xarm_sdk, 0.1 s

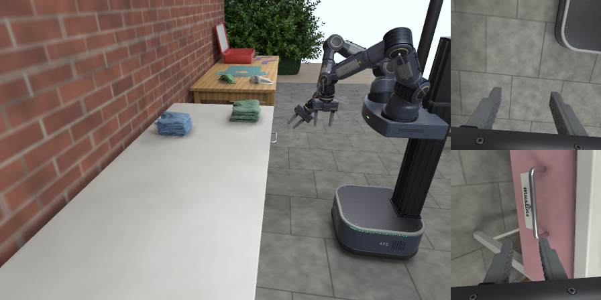R 569 -23 779, 65 1 -76, 76 0 65, 32. L 433 244 900, 0 -1 -100, -100 -3 0, 60. Base. Camera 639 1654 1457, 18 -87 -46, -98 -19 -3
right.set_servo_cartesian([569.4, -23.1, 778.8, 139.6, -0.5, 90.4])
right.set_gripper_position(251)
left.set_servo_cartesian([433.1, 243.7, 899.7, 179.9, -0.3, -88.5])
left.set_gripper_position(466)
base.move(0.0, 0.0, 0.0)

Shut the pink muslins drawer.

right.set_servo_cartesian([553.8, -36.5, 792.4, 142.7, -0.5, 90.4])
base.move(0.0, -0.1, 0.0)
